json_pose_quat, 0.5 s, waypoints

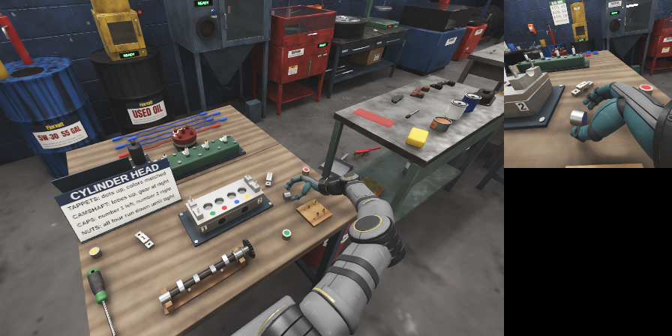R 462 -355 30, 26 74 -61, 94 -34 0, 44, tips 13 11 104, 20 68 105, 6 68 105. Base. Camera 10 111 697, 64 -41 -65, -54 -84 0
{"arm": {"position": [0.462, -0.355, 0.030], "rotation": [0.253, -0.735, -0.517, -0.359], "gripper": 0.044, "thumb": [0.013, 0.011, 0.104], "index": [0.020, 0.068, 0.105], "middle": [0.006, 0.068, 0.105]}, "base": [0.000, 0.000, 0.000]}

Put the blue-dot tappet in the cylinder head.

{"arm": {"position": [0.466, -0.348, 0.018], "rotation": [0.259, -0.726, -0.529, -0.355], "index": [0.020, 0.067, 0.105], "middle": [0.006, 0.067, 0.105]}}
